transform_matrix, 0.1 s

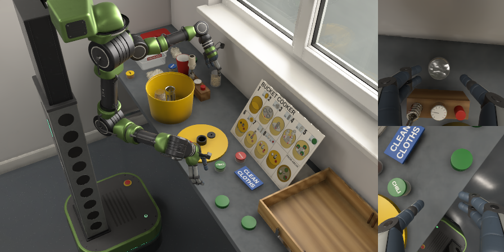R 312 -468 865, 25 -27 -93, -75 -66 -1, 66, tips 0 -42 146, 12 41 147, -12 41 147. L 715 104 909, 24 0 -97, -2 -100 0, 73, tips 0 46 145, 12 -45 147, -12 -45 147. Base. Camera -252 -1405 2152, 35 65 -68, 88 -48 -1
right matrix: 0.613 -0.751 0.247 0.312 -0.702 -0.661 -0.267 -0.468 0.364 -0.009 -0.931 0.865; gripper: 0.066; thumb: 0.000 -0.042 0.146; index: 0.012 0.041 0.147; middle: -0.012 0.041 0.147
left matrix: 0.971 -0.022 0.238 0.715 -0.022 -1.000 -0.005 0.104 0.238 0.000 -0.971 0.909; gripper: 0.073; thumb: 0.000 0.046 0.145; index: 0.012 -0.045 0.147; middle: -0.012 -0.045 0.147
base: 0.000 0.000 0.000

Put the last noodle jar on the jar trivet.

right matrix: 0.613 -0.751 0.247 0.312 -0.702 -0.661 -0.266 -0.468 0.363 -0.010 -0.932 0.865
left matrix: 0.971 -0.022 0.238 0.716 -0.022 -1.000 -0.005 0.104 0.238 0.000 -0.971 0.905; gripper: 0.074
